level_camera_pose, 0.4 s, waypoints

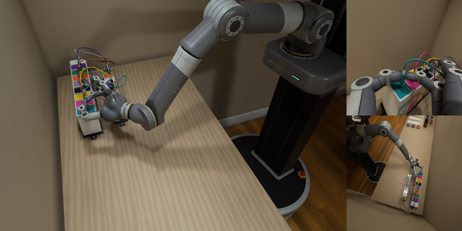R -340 648 739, -93 7 36, 35 -16 92, 5, tips 0 -17 157, 30 95 176, 0 11 159, -30 95 176. Base. Camera 813, 0 70 71, 100 0 0
R415662435407507536535484592005t500500500i500500500m500500500r500500500 B500500500

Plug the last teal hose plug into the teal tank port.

R415663435407506536535484592000t500521487m500467476
